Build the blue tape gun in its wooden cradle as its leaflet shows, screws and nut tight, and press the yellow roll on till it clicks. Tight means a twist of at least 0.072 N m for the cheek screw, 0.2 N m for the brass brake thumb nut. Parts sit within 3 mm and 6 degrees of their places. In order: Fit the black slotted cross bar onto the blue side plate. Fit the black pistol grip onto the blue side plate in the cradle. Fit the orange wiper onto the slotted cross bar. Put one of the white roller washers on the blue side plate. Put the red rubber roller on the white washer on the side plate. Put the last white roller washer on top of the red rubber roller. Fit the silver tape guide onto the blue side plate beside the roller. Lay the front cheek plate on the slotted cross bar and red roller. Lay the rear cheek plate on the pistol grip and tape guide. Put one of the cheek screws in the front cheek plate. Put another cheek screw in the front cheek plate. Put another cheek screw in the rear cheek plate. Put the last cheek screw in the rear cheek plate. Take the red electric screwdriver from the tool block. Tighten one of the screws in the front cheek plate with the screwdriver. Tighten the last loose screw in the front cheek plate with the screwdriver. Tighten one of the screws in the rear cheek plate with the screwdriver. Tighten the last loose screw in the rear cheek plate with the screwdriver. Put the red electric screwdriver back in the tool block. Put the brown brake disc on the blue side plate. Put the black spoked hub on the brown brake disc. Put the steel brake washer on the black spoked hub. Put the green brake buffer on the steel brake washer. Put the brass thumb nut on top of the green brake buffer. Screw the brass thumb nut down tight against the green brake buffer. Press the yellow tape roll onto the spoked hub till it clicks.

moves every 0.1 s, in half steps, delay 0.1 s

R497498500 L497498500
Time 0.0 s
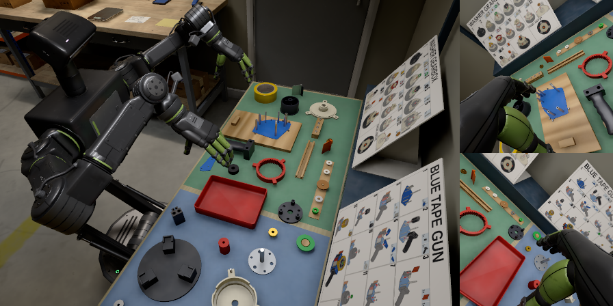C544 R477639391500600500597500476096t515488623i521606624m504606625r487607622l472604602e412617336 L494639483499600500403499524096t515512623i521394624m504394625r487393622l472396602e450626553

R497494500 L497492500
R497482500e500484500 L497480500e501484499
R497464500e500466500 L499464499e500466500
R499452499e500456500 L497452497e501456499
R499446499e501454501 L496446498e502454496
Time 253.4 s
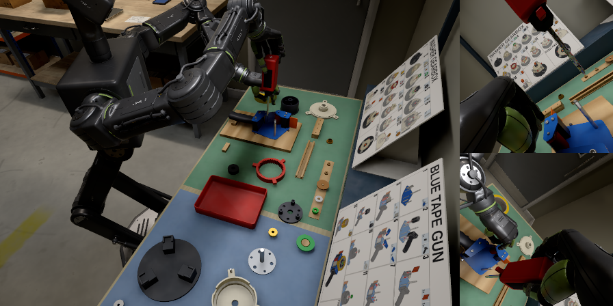C544 R520618465522597487540503592036t514521624i520571625m503571625r487571622l473586610e477586379 L531670487548585477424553537000t521456580i517452624m506457575r490460566l478461560e456609568

R491502604497522500500e504476606 L521506508492550494500
R495508590499522499500e500488596 L518510508493550495500
R493524565501518499500e501498574 L517510507493550495500
R494538538501514499500e501506550 L517510504493550495500e510588472
R496544514500510500500 L513512499490552495500e529562458
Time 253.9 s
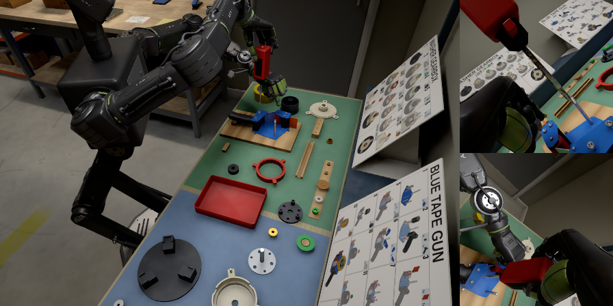C544 R517622489518597482558504581036t514521624i520571625m503571625r487571622l473586610e477580402 L536672489536581453452559565000t521456580i517452624m506457575r490460566l478461560e451631572

R497538503 L509516498490550495500
R499522499 L504524499493534498500
L499528499497516500500
L494520500
L496504498
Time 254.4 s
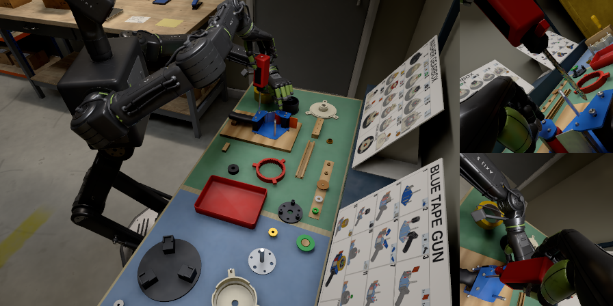C544 R517631491517597481562505579036t514521624i520571625m503571625r487571622l473586610e478583405 L538678489519577438478564573000t521456580i517452624m506457575r490460566l478461560e459642562

L496496496500500500500
hold
hold
R497496497 L499498499
hold
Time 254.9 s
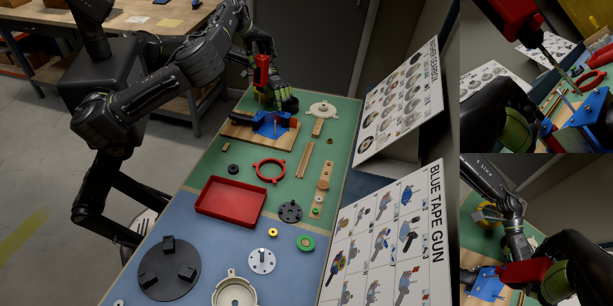C544 R517630491517597481562505579036t514521624i520571625m503571625r487571622l473586610e478583405 L538679489518576438479564573000t521456580i517452624m506457575r490460566l478461560e459642561

R496494496
hold
hold
hold
R493500498503500492500 L496502498
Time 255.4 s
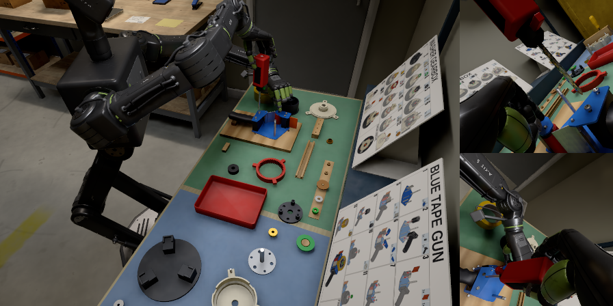C544 R517630491517597481562505579036t514521624i520571625m503571625r487571622l473586610e478583405 L538679489518577438479564573000t521456580i517452624m506457575r490460566l478461560e459642561

R489502499505500488500t501544482i500475492m502485494 L493508498
R487504498503500492500 L493510498
R490504498 L496510498
R493502498 L499508499
R496500498 L500506497i499497501
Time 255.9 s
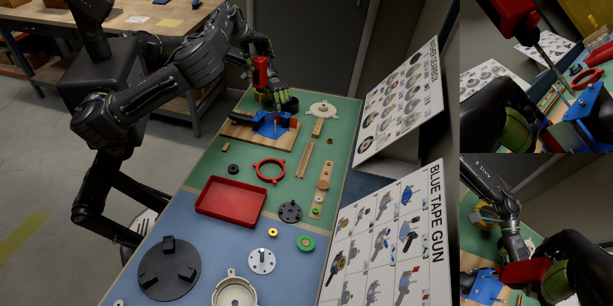C544 R515632491522596484562499579036t514520624i520570625m504571625r487571622l473586610e478582403 L537682489518576438479564573000t521456580i517452624m506457575r490460566l478461560e458644561

L497508497
L497512497i500497501
Li500498501
hold
Li500501500
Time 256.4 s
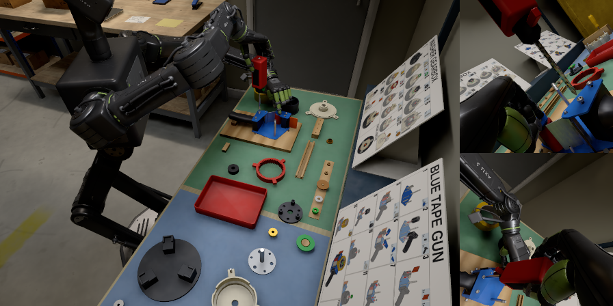C544 R515632491522596483562499579036t514520624i520570625m504571625r487571622l473586610e478582403 L537683490519576438479565573000t521456580i517446626m506457575r490460566l478461560e458644561

Rt502544481i500476492 Li500505498
R497496497 Li501507498
R497498497 Li501509497
R497500497
R497502500
R497502500
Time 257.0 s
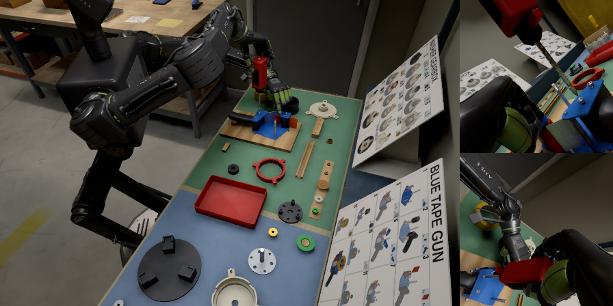C544 R515633491522596483562499579036t514520624i520570625m504571625r487571622l473586610e478583403 L537682489519576438479565573000t521456580i517449625m506457575r490460566l478461560e459644560

R499500499
R497500497 Li501507497
Li501508497
Li501507498
Rt503544481r501491497 Li501506498
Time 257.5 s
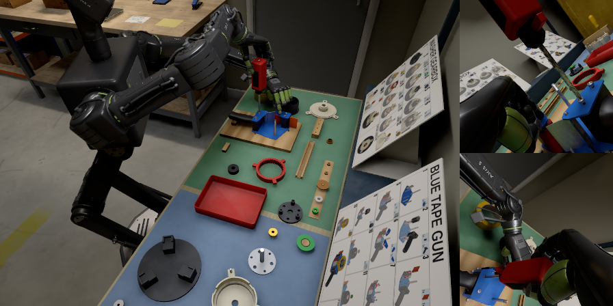C544 R515634491522596483562499579036t514520624i520570625m504571625r487571622l473586610e478583403 L538682489519576438479565573000t521456580i517450625m506457575r490460566l478461560e459644560

R499496499 Li501508497
Li502509496
hold
R497498497m500486495r500493498 Li502512495
R497504497 Li501511496
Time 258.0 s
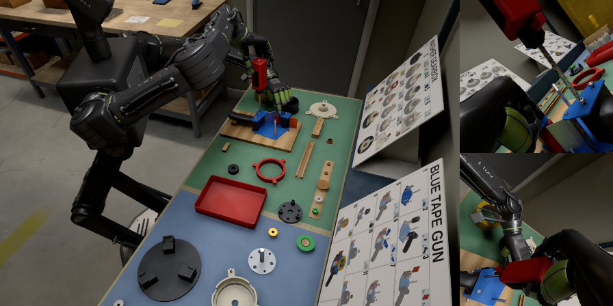C544 R515634491522596484562499579036t515520624i520570625m504571625r488571622l473586610e478583403 L538682489519576438479565573000t521456580i517450625m506457575r490460566l478461560e459644560

R499506499 Li502511496
R499508499 Li502513495
R499510499 Li502512495
Li502513494
hold
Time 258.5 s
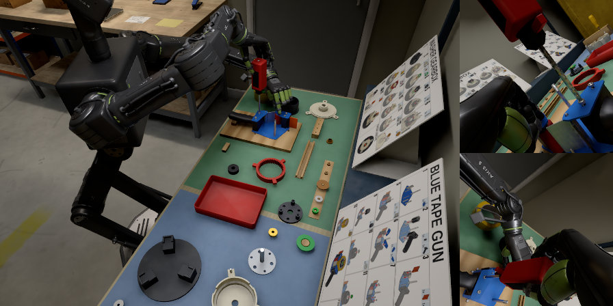C544 R515634491523596484562499579036t514520624i520570625m504571625r487571622l473586610e478583403 L537682489519576438479565573000t521456580i517452625m506457575r490460566l478461560e459644560

hold
Li502511495
hold
R497510497
hold
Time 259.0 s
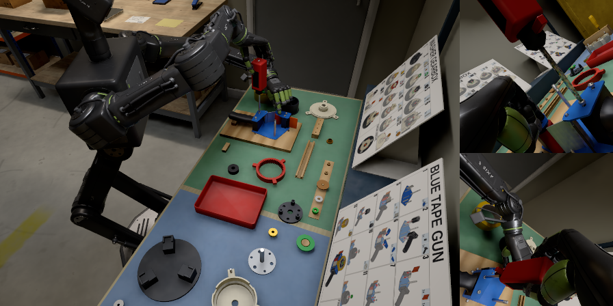C544 R515635491523596484562499579036t514520624i520570625m504571625r487571622l473586610e478584404 L537682489519576438479565573000t521456580i517452624m506457575r490460566l478461560e459644560

R499510496
hold
hold
hold
hold
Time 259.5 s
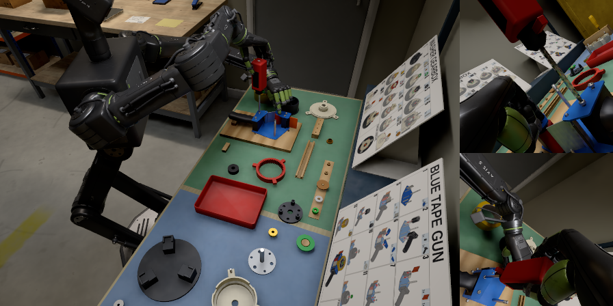C544 R515635491523596484562499579036t514520624i520570625m504571625r487571622l473586610e478584403 L537682489519576438479565573000t521456580i517452624m506457575r490460566l478461560e459644560

Rt504544482
hold
hold
R500510497
hold
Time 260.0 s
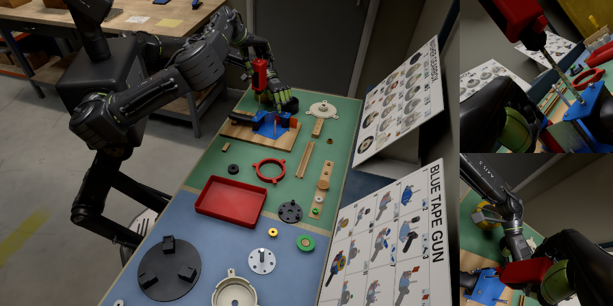C544 R515635491523596484562499579036t514520624i520570625m504571625r487571622l473586610e478584403 L537682489519576438479565573000t521456580i517452624m506457575r490460566l478461560e459644560

hold
hold
hold
R497510497
hold
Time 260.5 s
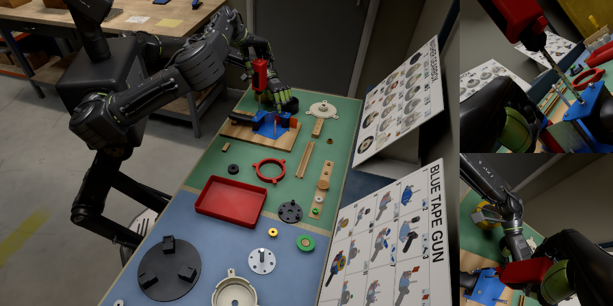C544 R515635491523596484562499579036t514520624i520570625m504571625r487571622l473586610e478584404 L537682489519576438479565573000t521456580i517452624m506457575r490460566l478461560e459644560

hold
hold
R499510496
hold
hold
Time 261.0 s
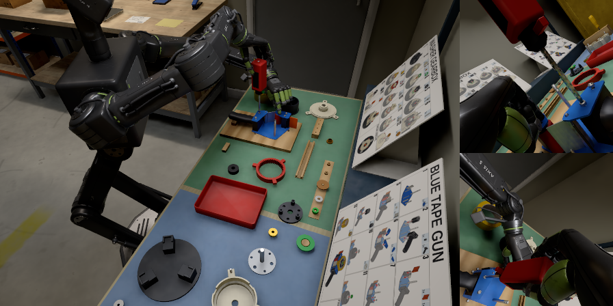C544 R515635491523596484562499579036t514520624i520570625m504571625r487571622l473586610e479584404 L537682489519576438479565573000t521456580i517452624m506457575r490460566l478461560e459644560

R500510497
hold
hold
hold
hold
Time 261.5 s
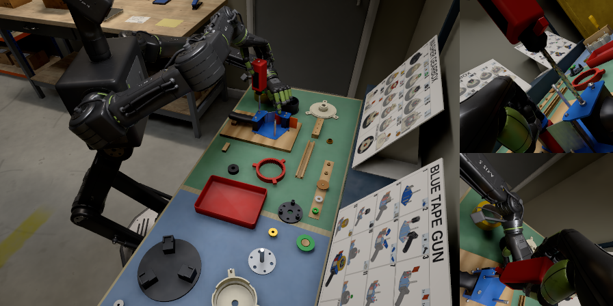C544 R515635491523596484562499579036t514520624i520570625m504571625r487571622l473586610e479584404 L537682489519576438479565573000t521456580i517452624m506457575r490460566l478461560e459644560

R499510496
hold
hold
hold
hold
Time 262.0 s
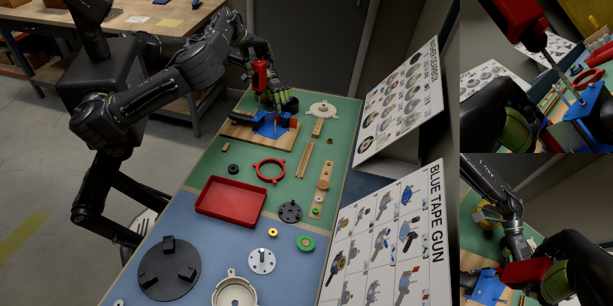C544 R515635491523596484562499579036t514520624i520570625m504571625r487571622l473586610e479584403 L537682489519576438479565573000t521456580i517452624m506457575r490460566l478461560e459644560

hold
hold
hold
R500510497
hold
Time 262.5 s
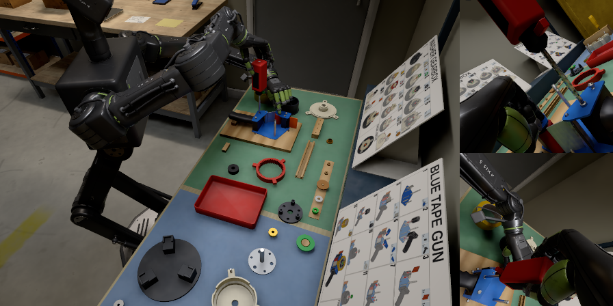C544 R515635491523596484562499579036t514520624i520570625m504571625r487571622l473586610e479584403 L537682489519576438479565573000t521456580i517452624m506457575r490460566l478461560e459644560

hold
hold
hold
R499508496500500500500
hold
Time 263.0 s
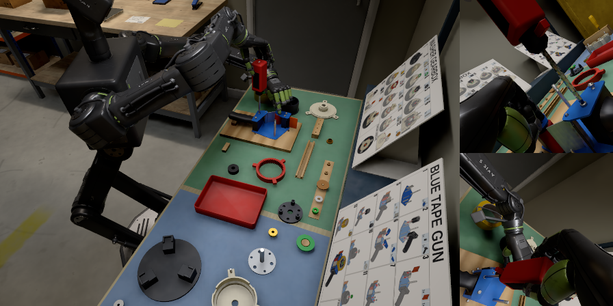C544 R515636491523596484561499579036t514520624i520570625m504571625r487572622l473586610e479584404 L537682489519576438479565573000t521456580i517452624m506457575r490460566l478461560e459644560

hold
Rt506545482
hold
Rt511546481i499480494r501492498
R500506494
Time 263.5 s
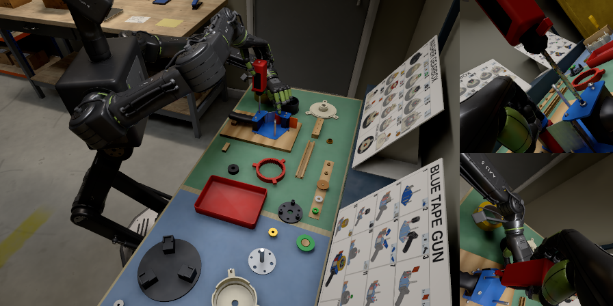C544 R515636491523596485560498580036t507518624i521567624m504571625r487574622l473586610e479584403 L537682489519576438479565573000t521456580i517452624m506457575r490460566l478461560e459644560

Rt515547480
hold
Rt518548481i499483495r500492498
hold
Rt519548480
hold
Rt520548479
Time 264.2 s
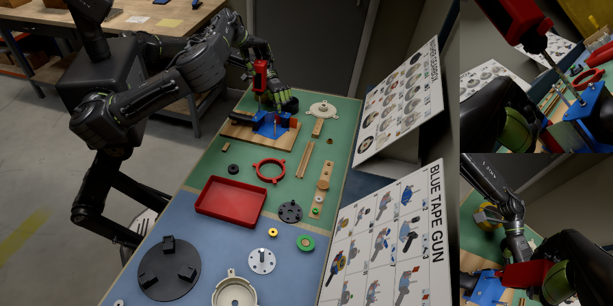C544 R515636491523596485560498580036t507518624i521567624m505571625r487575621l473586610e479585403 L537682489519576437479565573000t521456580i517452624m506457575r490460566l478461560e459644560

hold
Rt521548479
hold
Rt521548479i499481494
R499508496
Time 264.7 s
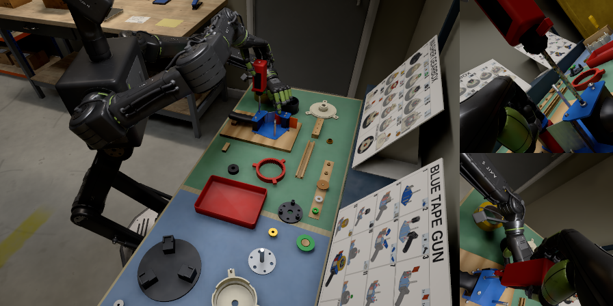C544 R515636491523596485559498580036t509519624i521567625m505571625r487574621l473586610e479585403 L537682489519576438479565573000t521456580i517453624m506457575r490460566l478461560e459644560

hold
hold
hold
hold
hold
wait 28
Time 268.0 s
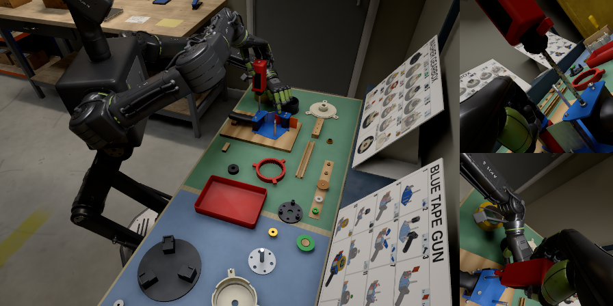C544 R515636491523596485559498580036t511519624i522568625m505571625r487574621l473586610e479585403 L537682489519576438479565573000t521456580i517452624m506457575r490460566l478461560e459644560

hold
hold
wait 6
R499496496t519548478i498479493m499486495
R500484497
R500482497
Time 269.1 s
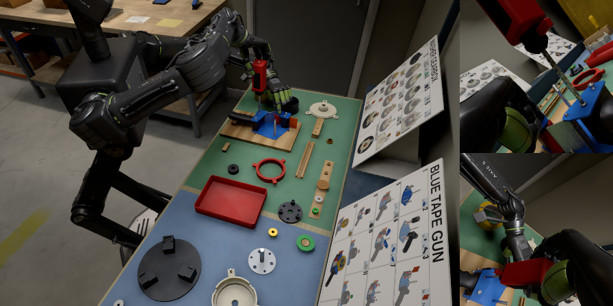C544 R515636491523596484560499580036t512519624i522568625m505571625r487573621l473586610e479584403 L537682489519576437479565573000t521456580i517453624m506457575r490460566l478461560e459644560

hold
hold
hold
R497484497501500499500
R497486497501496499500
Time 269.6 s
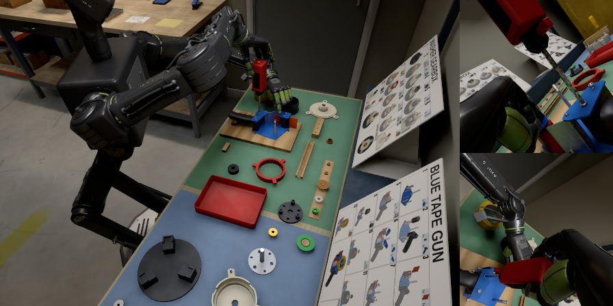C544 R515635491522596484560500580036t515519624i521569625m504571625r487572621l473586610e479584403 L538682489519576437479565573000t521456580i517453624m506457575r490460566l478461560e459644560

R496484498500492497500
R496484498500488497500
R495484497501486499500t503545481i499476492m501486496r501495499e499500490
R495484497500484500500e499500490
R493484498500482500500
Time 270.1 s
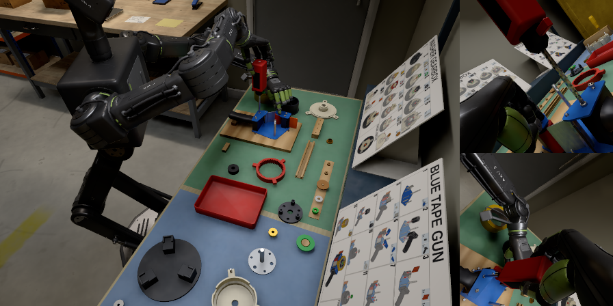C544 R515635490524596488549499587036t519520624i521571626m504571625r487571621l473586610e480586399 L538682489519576437479565573000t521456580i517453624m506457575r490460566l478461560e459644561

R493488495500480500500
R496502496500480500500
R499504496500478500500
R498502494500478500500
R498500494500478500500
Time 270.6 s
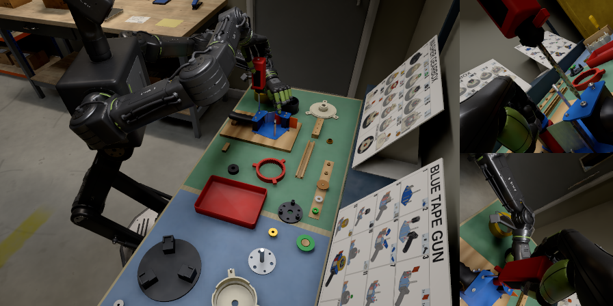C544 R515633490527596493530498595036t518521624i521571626m504571626r488571621l473586610e481589396 L538682489519576437479565573000t521456580i517453624m506457575r490460566l478461560e459644560

R496498496500478500500
R496498496500478500500
R497498497500486500500
hold
hold
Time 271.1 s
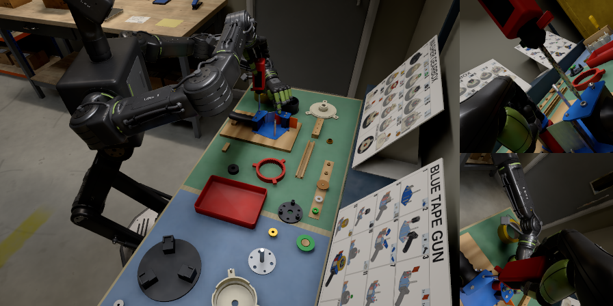C544 R514633490528596498512498599036t518521624i521571626m504571626r488571621l473586610e482594393 L538682489519576437479565573000t521456580i517453624m506457575r490460566l478461560e459644560

hold
R496484496500518500500
R495474491497534500500e485456508
R491478487497544500500e481450509
R490490480499548499500e481456506
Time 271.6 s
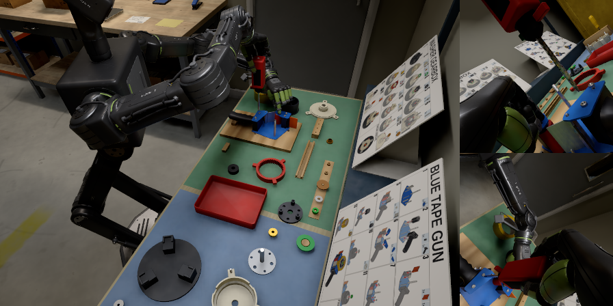C544 R514630488527596492528500596036t518521624i521571626m504571626r488571621l473586610e481589394 L538682489519576438479565573000t521456580i517453624m506457575r490460566l478461560e459644560

R490496477499550499500t503544481i499474491r500495499e482462510
R490494477499548499500e484466515
R492494485500530500500e489478512
R496496496500510500500
hold
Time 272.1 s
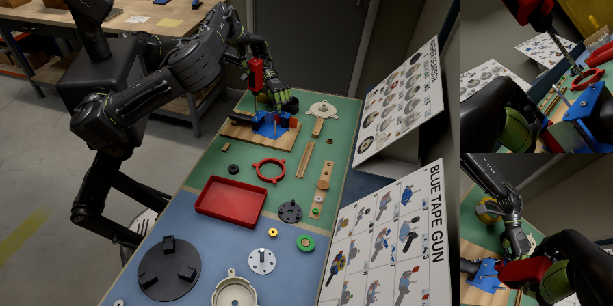C544 R512630484522596483561500579036t519521624i522571626m504571625r487570621l473586610e476580396 L538682489519576437479565573000t521456580i517453624m506457575r490460566l478461560e459644560

hold
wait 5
R495502497
R493508495
R496508496
R499506496
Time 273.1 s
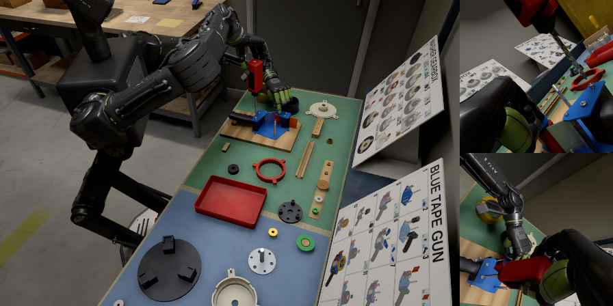C544 R511631484523596482561500579036t519521624i522571626m504571625r487570621l473586610e477580396 L538682489519576437479565573000t521456580i517453624m506457575r490460566l478461560e459644560

R497504497
R497504497
R499502499
R499500499
hold
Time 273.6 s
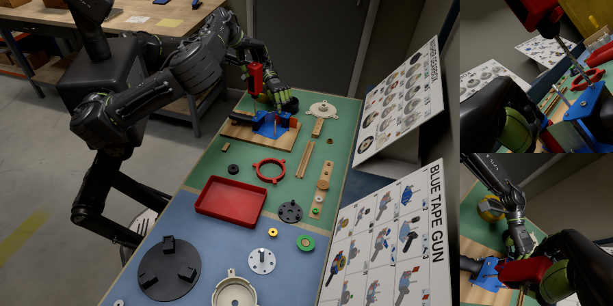C544 R511634483522596482561500579036t519521624i522571626m504571625r487570621l473586610e477581396 L538682489519576437479565573000t521456580i517453624m506457575r490460566l478461560e459644560

hold
hold
R499502499
R499506499
R497508497
R497512497
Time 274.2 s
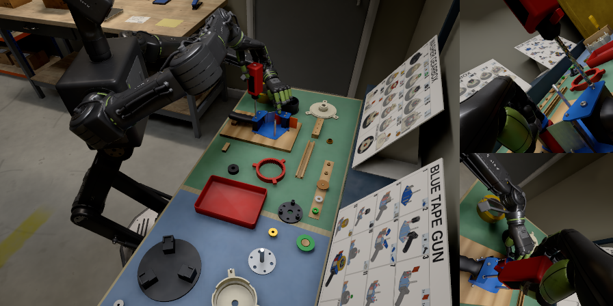C544 R511634483523596483561500579036t519521624i522571626m504571625r487570621l473586610e477581396 L538682489519576438479565573000t521456580i517453624m506457575r490460566l478461560e459644560

hold
hold
hold
hold
hold
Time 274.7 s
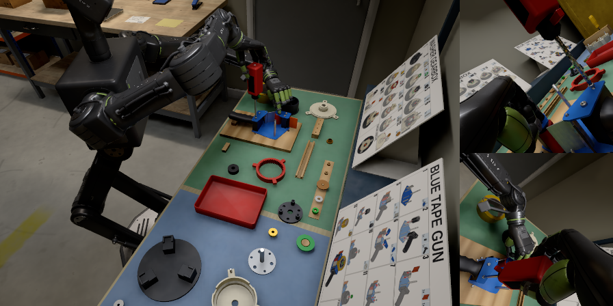C544 R511634483523596483561500579036t519521624i522571626m504571625r487570621l473586610e477581396 L537682489519576438479565573000t521456580i517453624m506457575r490460566l478461560e459644560

R499512496
hold
hold
hold
hold
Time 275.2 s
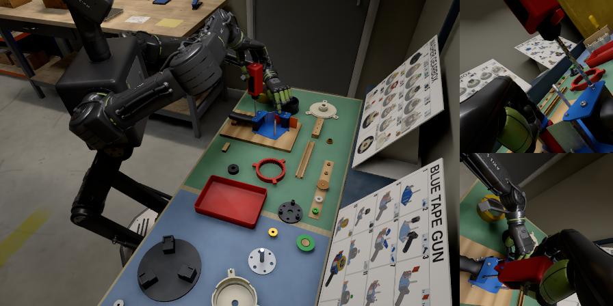C544 R511634483523596483561500579036t519521624i522571626m504571625r487570621l473586610e477582396 L537682489519576438479565573000t521456580i517453624m506457575r490460566l478461560e459644560

hold
R497512497
hold
hold
hold
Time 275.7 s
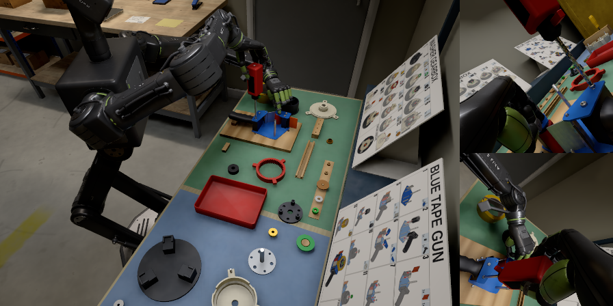C544 R511635483523596483561500579036t519521624i522571626m504571625r487570621l473586610e477582396 L537682489519576438479565573000t521456580i517453624m506457575r490460566l478461560e459644560

hold
hold
hold
hold
R499512496
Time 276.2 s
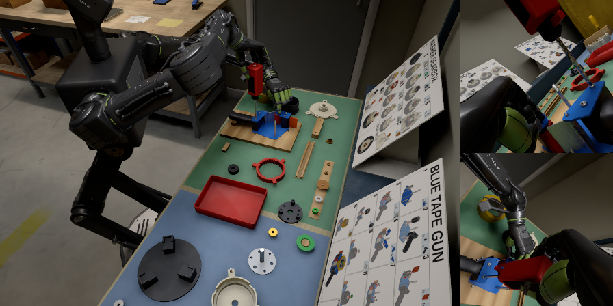C544 R511635483523596483561500579036t519521624i522571626m504571625r487570621l473586610e477582396 L538682489519576438479565573000t521456580i517453624m506457575r490460566l478461560e459644560

hold
hold
hold
hold
hold
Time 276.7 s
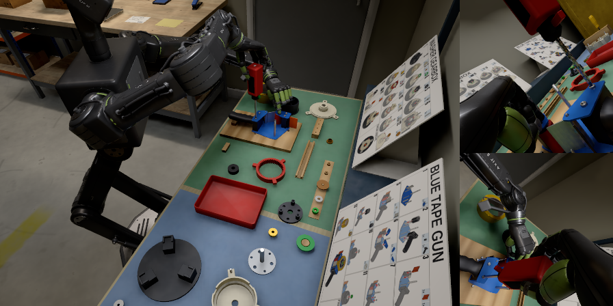C544 R511635483523596483561500579036t519521624i522571626m504571625r487570621l473586610e477582396 L537682489519576438479565573000t521456580i517453624m506457575r490460566l478461560e459644560

hold
hold
hold
hold
hold
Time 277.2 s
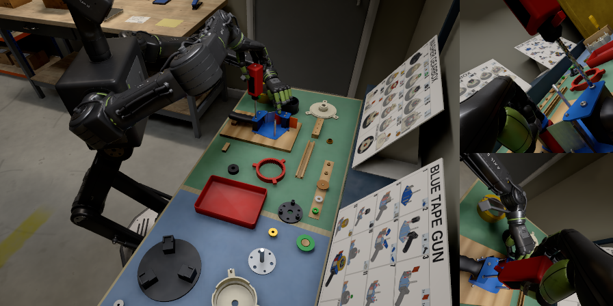C544 R511635483523596483561500579036t519521624i522571626m504571625r487570621l473586610e477582396 L538682489519576438479565573000t521456580i517453624m506457575r490460566l478461560e459644560

hold
hold
R499510496
Rt503544481m500486494r501495499
hold
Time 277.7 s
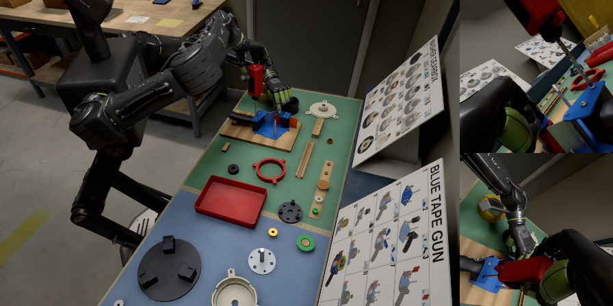C544 R511635483523596483561500579036t519521624i522571626m504571625r487570621l473586610e477582396 L538682489519576438479565573000t521456580i517453624m506457575r490460566l478461560e459644560

R497510497
hold
hold
hold
R500510497
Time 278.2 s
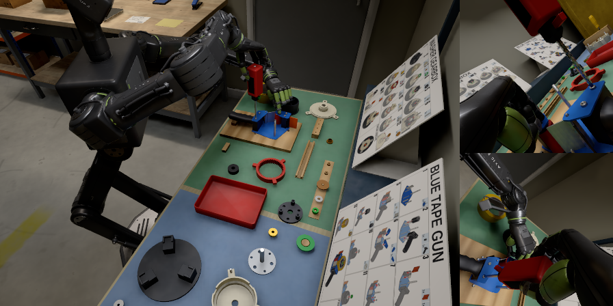C544 R511635483523596483561500579036t520521624i522571626m504570625r488570621l473586610e478582396 L538682489519576438479565573000t521456580i517453624m506457575r490460566l478461560e459644560

hold
hold
hold
hold
hold
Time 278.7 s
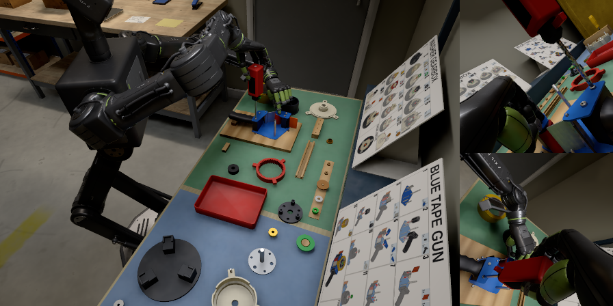C544 R512635483523596483560500580036t517520624i522570626m504571625r488572621l473586610e478582396 L538682489519576438479565573000t521456580i517453624m506457575r490460566l478461560e459644560

hold
Rt511546481i498477492m500486495r501493499
R499508496499504501500t515547480i498480493r501493499
R499506496
Rt519548479i498482494m499487496
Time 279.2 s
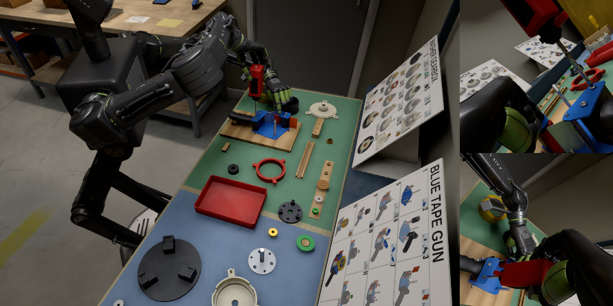C544 R512636483524596484559499581036t509518624i522566624m505571624r488574622l473586610e478582395 L537682489519576438479565573000t521456580i517453624m506457575r490460566l478461560e459644560

hold
R499508496t520549479
hold
Rt521549478r500493498
hold
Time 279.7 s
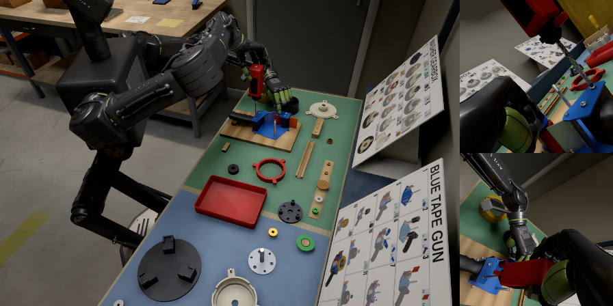C544 R512636483524596483559499581036t510518624i522567624m504571624r488574622l473586610e478582395 L537682489519576438479565573000t521456580i517453624m506457575r490460566l478461560e459644560

hold
hold
hold
R497502497
R497498497
R499494496499502501500
